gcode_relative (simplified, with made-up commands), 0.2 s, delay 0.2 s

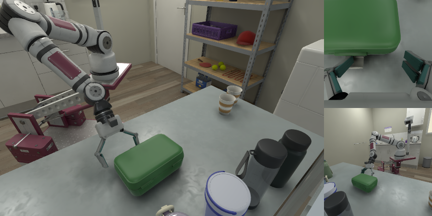R 605 -548 772, 49 -46 -74, -70 -72 -1, 120. Camera 801 -930 1264, -12 81 -57, 99 14 -1

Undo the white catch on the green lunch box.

G91 G1 X1.5 Y-1.1 Z7.0
